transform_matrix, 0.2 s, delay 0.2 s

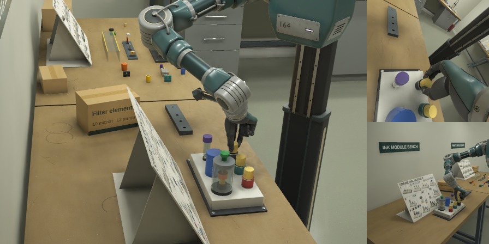R 315 -32 88, 1 0 -100, -97 -24 -1, 18, tips 15 31 124, 25 63 125, 6 64 125, -10 42 57, -22 41 51. Base. Camera 1503 671 803, -72 -54 -43, -61 79 5
matrix: 0.244 -0.970 0.007 0.315 -0.970 -0.244 -0.001 -0.032 0.002 -0.006 -1.000 0.088; gripper: 0.018; thumb: 0.015 0.031 0.124; index: 0.025 0.063 0.125; middle: 0.006 0.064 0.125; ring: -0.010 0.042 0.057; little: -0.022 0.041 0.051
base: 0.000 0.000 0.000

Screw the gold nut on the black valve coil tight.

matrix: -0.664 -0.748 0.011 0.314 -0.748 0.664 -0.003 -0.033 -0.006 -0.010 -1.000 0.088; gripper: 0.003; thumb: 0.017 0.044 0.121; index: 0.023 0.056 0.123; middle: 0.006 0.057 0.123; ring: -0.010 0.042 0.056; little: -0.021 0.042 0.051
